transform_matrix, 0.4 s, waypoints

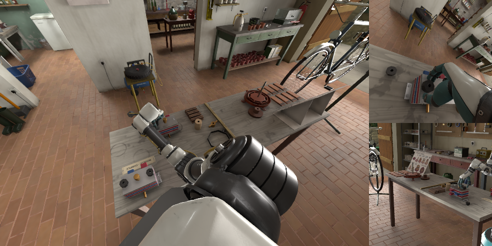R 520 -355 121, -1 0 -100, 69 -73 0, 39, tips 15 20 124, 24 73 125, 6 74 125, -10 41 65, -22 39 58. Base. Head -50 49. Camera 43 -64 729, 42 -51 -75, -77 -64 0
matrix: 0.728 0.686 -0.007 0.520 0.686 -0.728 0.000 -0.355 -0.005 -0.005 -1.000 0.121; gripper: 0.039; thumb: 0.015 0.020 0.124; index: 0.024 0.073 0.125; middle: 0.006 0.074 0.125; ring: -0.010 0.041 0.065; little: -0.022 0.039 0.058
base: 0.000 0.000 0.000
head: -0.877 0.850

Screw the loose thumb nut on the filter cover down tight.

matrix: -0.124 0.992 -0.001 0.521 0.992 0.124 0.001 -0.355 0.001 -0.001 -1.000 0.122; gripper: 0.038; middle: 0.006 0.073 0.125; ring: -0.010 0.040 0.066; little: -0.022 0.039 0.059
head: -0.876 0.850
